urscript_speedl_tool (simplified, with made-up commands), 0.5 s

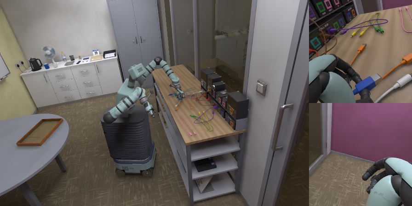R -97 771 1190, 52 85 -2, -3 0 -100, 37, tips 12 5 95, 13 73 96, 5 37 62. L 127 974 1730, -29 88 -37, -79 -1 61, 3, tips 16 -28 91, 15 -50 92, 5 -38 53. Base. Camera 1013, -7 49 87, 99 13 0

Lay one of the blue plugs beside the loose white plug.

right: speedl(in_tool([0.000, 0.000, 0.000, 0.00, 0.00, 0.00]), a=5)
right: rq_move(137)
right: set_thumb([0.000, 0.000, 0.000])
right: set_index([0.000, 0.000, 0.000])
right: set_middle([0.000, 0.000, 0.000])
left: speedl(in_tool([0.000, -0.095, 0.042, 0.37, 0.00, -0.70]), a=5)
left: rq_move(255)
left: set_thumb([0.000, 0.000, 0.000])
left: set_index([0.000, 0.000, 0.000])
left: set_middle([0.000, 0.000, 0.000])
set_base([0.000, 0.000, 0.000])
